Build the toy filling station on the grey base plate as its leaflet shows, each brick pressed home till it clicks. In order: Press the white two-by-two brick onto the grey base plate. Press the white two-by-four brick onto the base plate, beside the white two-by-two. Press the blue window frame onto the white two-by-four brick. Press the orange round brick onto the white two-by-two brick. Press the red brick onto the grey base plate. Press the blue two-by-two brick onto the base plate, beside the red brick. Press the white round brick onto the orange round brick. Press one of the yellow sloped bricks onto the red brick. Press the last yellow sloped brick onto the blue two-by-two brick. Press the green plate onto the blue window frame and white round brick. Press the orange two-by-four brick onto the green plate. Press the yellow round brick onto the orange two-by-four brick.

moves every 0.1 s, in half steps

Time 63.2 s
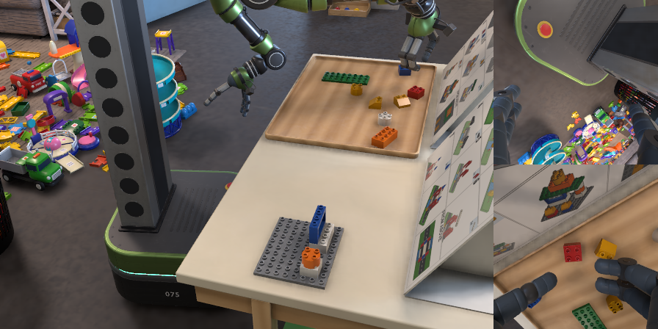C534 R600659588500600500430500429040t500471629i512528631m488528630e501597581 L468735690449586497420452464126t500575645i512426647m488426647e466620695

R497552500e503554500 L497554500e500556500
R497554500e503554500 L497554500e500556500
R497554500e503554500 L497554500e502556501
R498548499e503552500 L498548499e491556499
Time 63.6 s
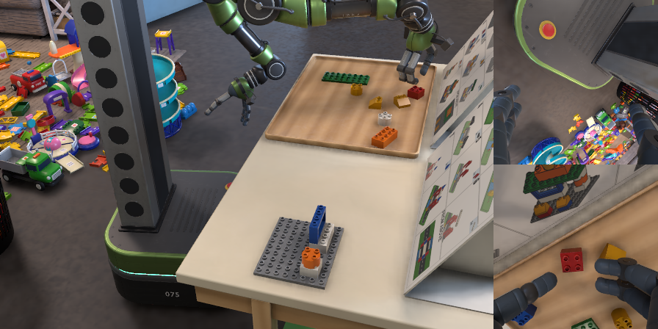C534 R599668588500600500430500429040t500471629i512528631m488528630e501606581 L468744690449586497420452464126t500575645i512426647m488426647e465629695

R498534499e503548500 L498536499e477552498
hold
hold
hold
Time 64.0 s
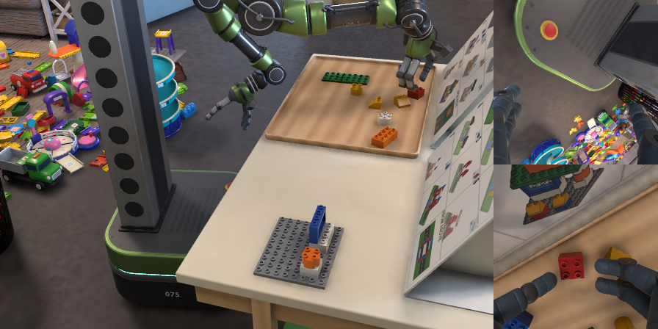C534 R599671588500600500430500429040t500471629i512528631m488528630e501612581 L468747690450586497420452463126t500575645i512426647m488426647e462636695

hold
hold
hold
R499494504
R499490509
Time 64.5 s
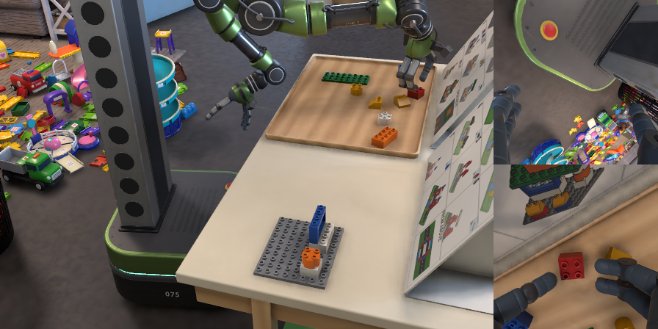C534 R600672588500600500430500429040t500471629i512528631m488528630e501612581 L468747690449586497420452464126t500575645i512426647m488426647e462636695

R499494509
R499502504
hold
R499504502
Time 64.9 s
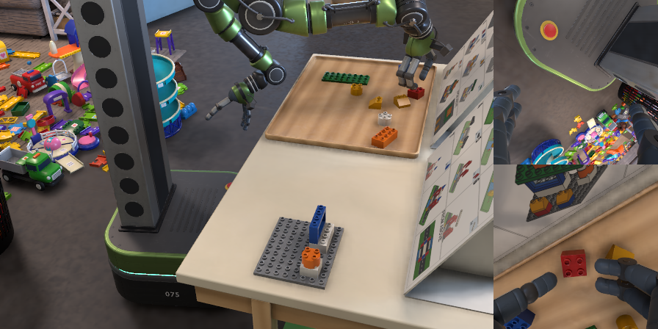C534 R600671589500600500430500429040t500471629i512528631m488528630e501612581 L468747690449586497420452464126t500575645i512426647m488426647e462636695

hold
R497500500
hold
hold
R498510499t500505500i500495500m500495500
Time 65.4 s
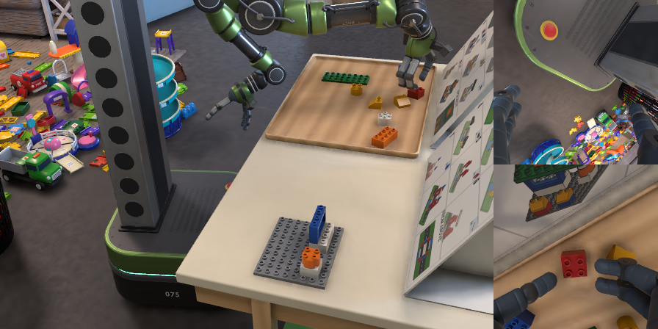C534 R600672589500600500430500429040t500471629i512528631m488528630e501612581 L468747690449586497420452464126t500575645i512426647m488426647e462636695

R500522500
R500526500i500495500
R498522499t500504500i500495500m500495500
R498512499t500504500i500495500m500495500
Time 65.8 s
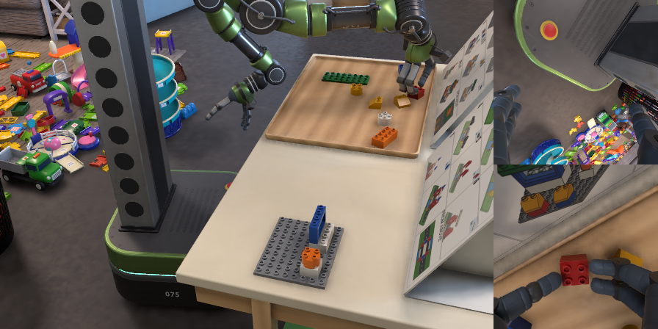C534 R600676589500600500430500429028t500477629i512522631m488522630e501612581 L468747690449586497420452464126t500575645i512426647m488426647e462636695

Rt500504500i500495500
Rt500504500i500495500m500495500
Rt500499500i500499500m500500501
Rt500501499i500499499m500499499
Rt500503498i500498498m500498498
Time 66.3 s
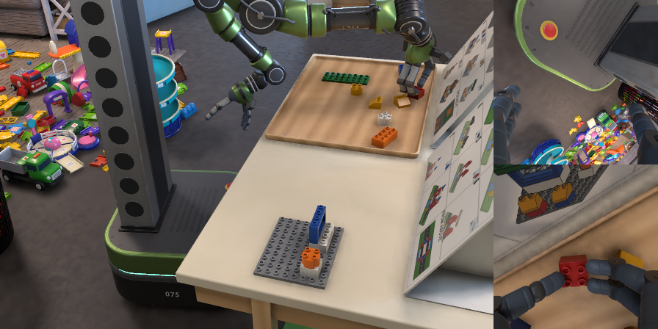C534 R600676589500600500430500429023t500479629i512519631m488519631e501612581 L468747690450586497420452464126t500575645i512426647m488426647e462636695

Rt500503499i500498499m500498499
Rt500503499i500497499
R497500500t500503499m500497499
Rt500504499i500496499
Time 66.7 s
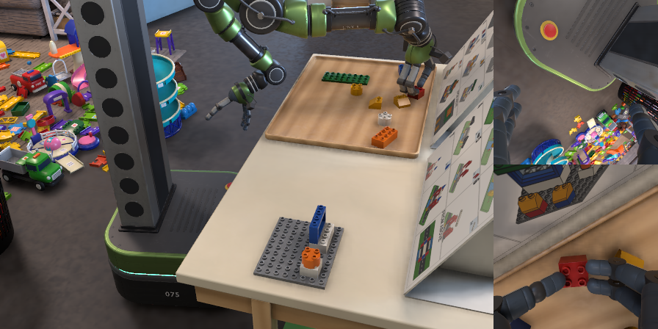C534 R600676589500600500430500429021t500481628i512519630m488519630e501612581 L468747690449586497420452464126t500575645i512426647m488426647e462636695

Rm500496498
Ri500496498
R497486500t500505498i500495498m500495498
R497462500t500506497i500494498
R495440494500496500500t500507497m500494498
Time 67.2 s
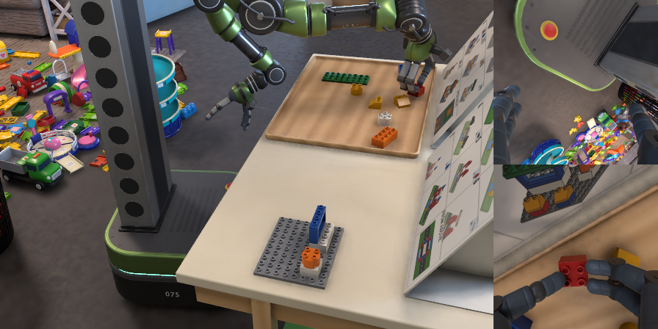C534 R600673589500600500430500429021t500480629i512519630m488519630e501612581 L468747690449586497420452464126t500575645i512426647m488426647e462636695

R484434481501486498500t500508496i500494497
R476444455499466492500i500493497
R476458424494444478500t500509495m500493497
R470470399484426464500
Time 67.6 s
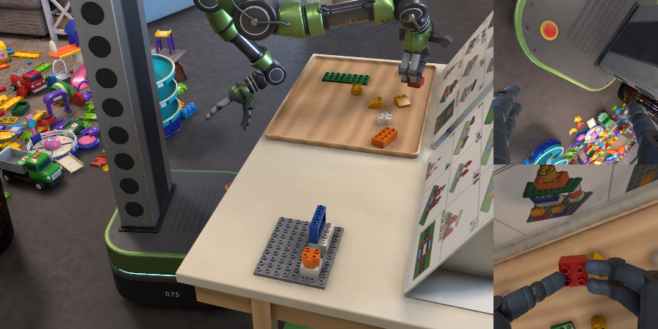C534 R597664581507600498446503416021t500480629i512519631m488519630e498614578 L468747690449586497420452464126t500575645i512426647m488426647e462636695

R454476383474416451500
R436478380462414447500
R422480379454414452500
R415482382445416463500
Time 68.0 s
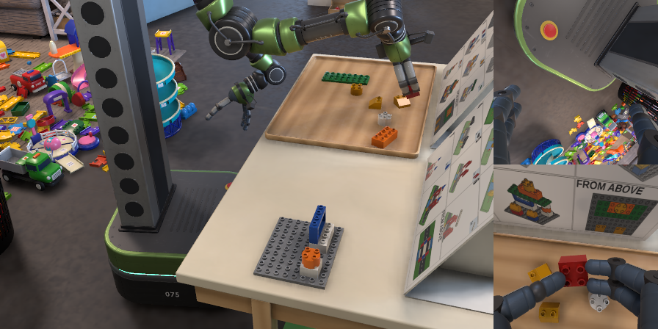C534 R588661560538592489491492401021t500481629i512519631m488519630e485623573 L468747689450586497420452464126t500575645i512426647m488426647e462636695

R411486381440418474500
R410492383435422485500
R410494383430426491500
R410496383428428500500
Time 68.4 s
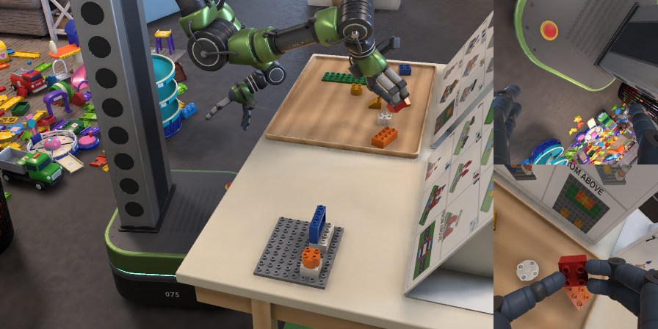C534 R574659541555580478531456416021t500481629i512519631m488519630e473629571 L468747689449586497420452463126t500575645i512426647m488426647e462636695

R411498381429430510500
R412500382432432520500
R412502382431436527500
R412504382435436535500
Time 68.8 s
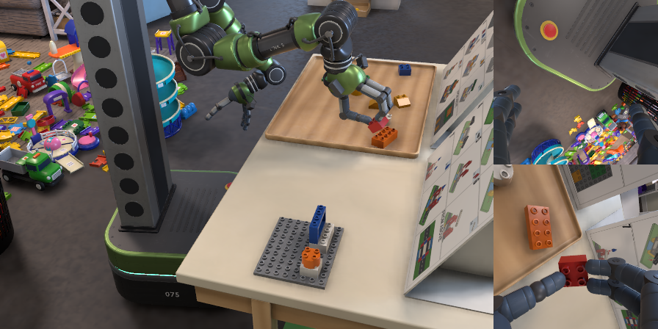C534 R559659521558575470562435456021t500481629i512519631m488519630e466631570 L468747689449586497420452464126t500575645i512426647m488426647e462636695

R414506381439434543500
R413508378450432552500t500510495i500492497m500492497
R414512376459430564500
R414514376467428570500
